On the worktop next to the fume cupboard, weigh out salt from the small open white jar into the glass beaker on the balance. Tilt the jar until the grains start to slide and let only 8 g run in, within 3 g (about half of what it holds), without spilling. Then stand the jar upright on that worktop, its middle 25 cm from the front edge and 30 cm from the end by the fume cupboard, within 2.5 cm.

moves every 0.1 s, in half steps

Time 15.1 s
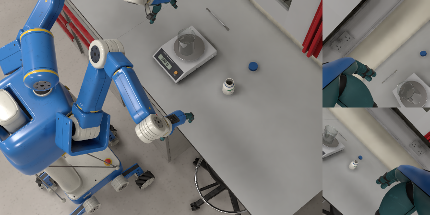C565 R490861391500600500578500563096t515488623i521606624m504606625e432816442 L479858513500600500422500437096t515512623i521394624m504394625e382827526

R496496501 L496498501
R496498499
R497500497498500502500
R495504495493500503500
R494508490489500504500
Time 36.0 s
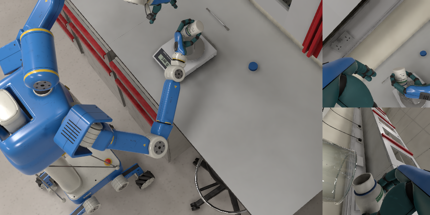C565 R511904525577501563448444564046t516518624i521579625m504580625e463940403 L479858513500600500422500437096t515512623i521394624m504394625e382827526

hold
hold
hold
R502498500502500511500
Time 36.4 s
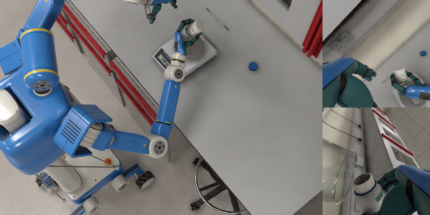C565 R511904524577501563448444564046t516518624i521579625m504580625e463940403 L479858513500600500422500437096t515512623i521394624m504394625e382827526

R506500499503500523500
R511500498503500531500
R511500496504500536500
R513502497504500538500
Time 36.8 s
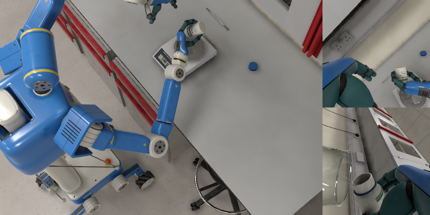C565 R513905524576514563460433563046t516518624i521579625m504580625e464939403 L479858513500600500422500437096t515512623i521394624m504394625e382827526

R513502499506500538500
R517500496504500538500
R523500491504500538500
R534496475506504538500
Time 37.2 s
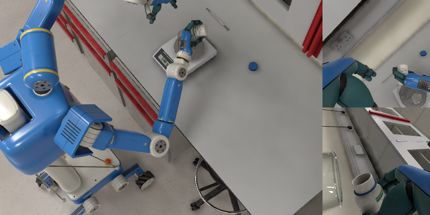C565 R517906523570532564479423561046t516518624i521579625m504580625e465937404 L479858513500600500422500437096t515512623i521394624m504394625e382827526

R542496460506506538500
R549496445506508538500
R554498432506512536500
R554500422506514536500
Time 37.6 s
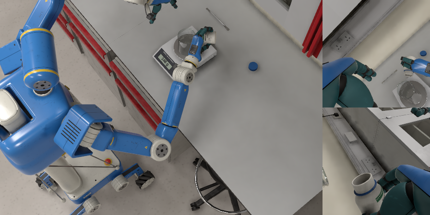C565 R527907513563547562504418557046t516518624i521579625m504580625e467935398 L479858513500600500422500437096t515512623i521394624m504394625e382827526

R553500415507514534500
R554500412509516533500
R555504408509518533500
R553506405509520533500
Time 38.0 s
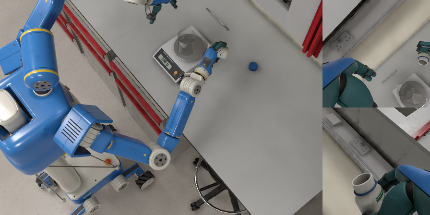C565 R537908497557557559527419552046t516518624i521579625m504580625e467934388 L479858513500600500422500437096t515512623i521394624m504394625e382827526

R554506403510520531500
R554510403512520529500
R556512402512522529500
R554514403514522530500
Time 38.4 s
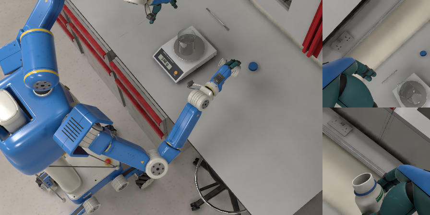C565 R550912475551565556554425538046t516518624i521579625m504580625e465934380 L479858513500600500422500437096t515512623i521394624m504394625e382827526

R552516405514522528500
R549520406517522526500
R549522408517524526500
R548524410517524526500
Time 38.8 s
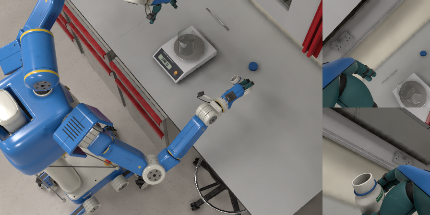C565 R561916456546568557572434520046t516518624i521579625m504580625e463935375 L479858513500600500422500437096t515512623i521394624m504394625e382827526

R545524416517522526500
R543526417519522525500
R540528421522522523500
R537532426522522523500
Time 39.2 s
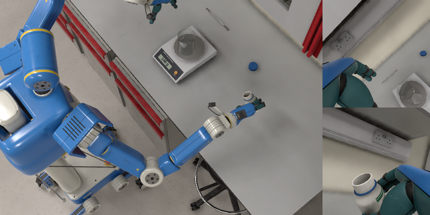C565 R569922441543568559583445503046t516518624i521579625m504580625e461936373 L479858513500600500422500437096t515512623i521394624m504394625e382827526

R536534430524522524500
R532536437524522522500
R529538441524520522500
R526538446526520520500
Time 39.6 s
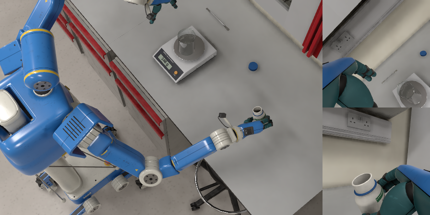C565 R577931426541564565591463480046t516518624i521579625m504580625e461937374 L479858513500600500422500437096t515512623i521394624m504394625e382827526

R523538452526518520500
R517538459527516518500
R516538465527514518500
R512536472525512516500
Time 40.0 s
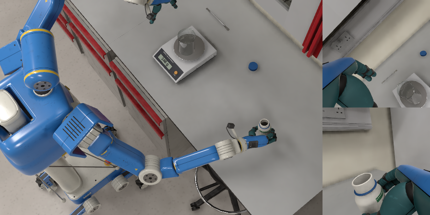C565 R582939417540557572591481464046t516518624i521579625m504580625e460938376 L479858513500600500422500437096t515512623i521394624m504394625e382827526

R509532477524510513500
R506530481522508513500
R503526484518506512500
R503528488514504509500
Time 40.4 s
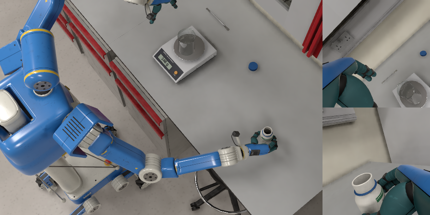C565 R584946413539549578590496457046t516518624i521579625m504580625e461939378 L479858513500600500422500437096t515512623i521394624m504394625e382827526

R502532490509502504500
R502534492504502501500
R499534494
R497530497
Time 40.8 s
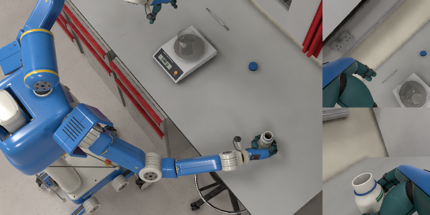C565 R585953411539546579590500456046t516518624i521579625m504580625e461939379 L479858513500600500422500437096t515512623i521394624m504394625e382827526

R496524499
hold
R498500502
hold
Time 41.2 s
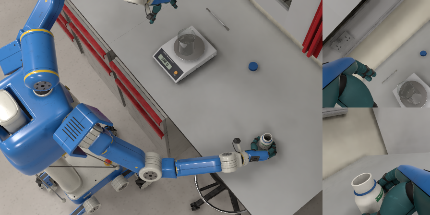C565 R585957411540546579590499456046t516518624i521579625m504580625e460939380 L479858513500600500422500437096t515512623i521394624m504394625e382827526

hold
hold
hold
hold
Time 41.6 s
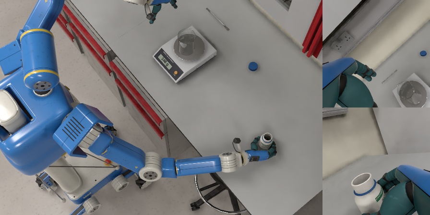C565 R585957411540546579590499456046t516518624i521579625m504580625e460939380 L479858513500600500422500437096t515512623i521394624m504394625e382827526

Rt500511498i500492499m500496499
Rt499500500i500499500m500499500
Rt500498500i500502500m500502500
Rt500497500i500504500m500505500
Rt500492500i500508500m500508500
Rt500491500m500506500
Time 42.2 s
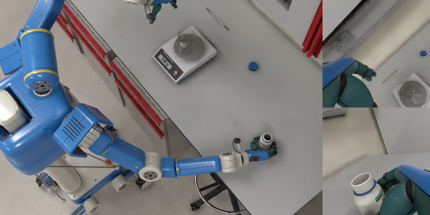C565 R585957411539547579590500456056t516513624i521584625m504585625e461939380 L479858513500600500422500437096t515512623i521394624m504394625e382827526

Rt500494500i500503500m500502500
hold
R492492490t500495500i500504500m500504500
R483484474
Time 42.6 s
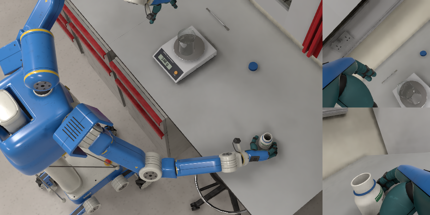C565 R585957411539547579590500456067t516506624i521588626m504588625e460940379 L479858513500600500422500437096t515512623i521394624m504394625e382827526

R476472458t500493500i500507500m500507500
R470458448
R470448448t500496500m500504500
R473440453
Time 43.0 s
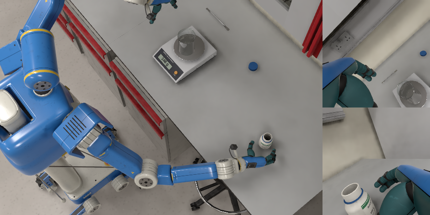C565 R581952403540547579590499455080t515500624i521594626m504594625e456941372 L479858513500600500422500437096t515512623i521394624m504394625e382827526

R478438462
R482442469e497484467
R486448479
R489456485
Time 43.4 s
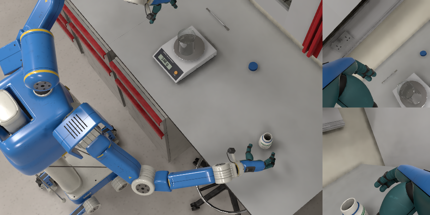C565 R577941395540547579590499455082t515498624i521595626m504596625e454938365 L479858513500600500422500437096t515512623i521394624m504394625e382827526

R492468490
R495482495
hold
hold
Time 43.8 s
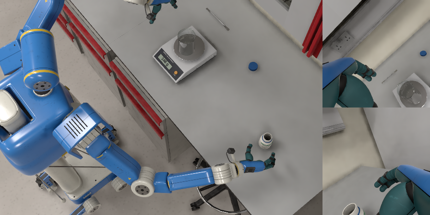C565 R576936393539547579590500456082t515498624i521595626m504596625e454937363 L479858513500600500422500437096t515512623i521394624m504394625e382827526

hold
hold
hold
hold
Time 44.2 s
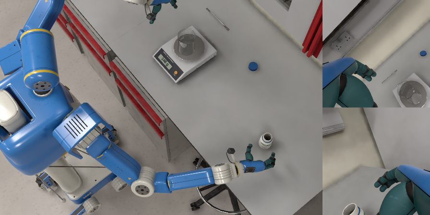C565 R576936393539546579590500456082t515498624i521595626m504596625e454937363 L479858513500600500422500437096t515512623i521394624m504394625e382827526

hold
hold
hold
hold
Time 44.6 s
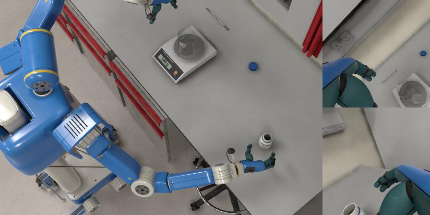C565 R576936393539546579590500456082t515498624i521595626m504596625e454937363 L479858513500600500422500437096t515512623i521394624m504394625e382827526

done
